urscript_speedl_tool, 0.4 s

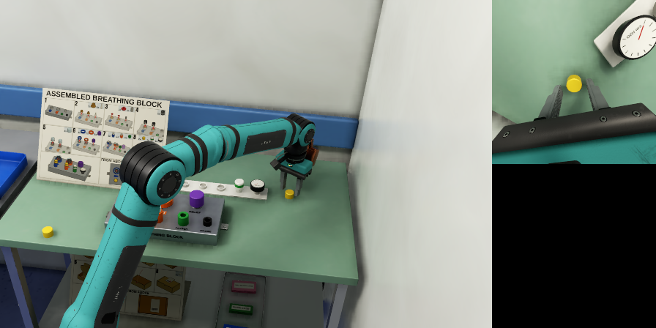R 200 1012 1322, 0 100 0, -82 0 58, 44. Base. Camera 1845, 3 57 82, 100 -5 0

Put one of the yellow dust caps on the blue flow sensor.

speedl(in_tool([0.000, 0.001, 0.022, 0.00, 0.00, 0.00]), a=5)
rq_move(152)
set_base([0.000, 0.000, 0.000])
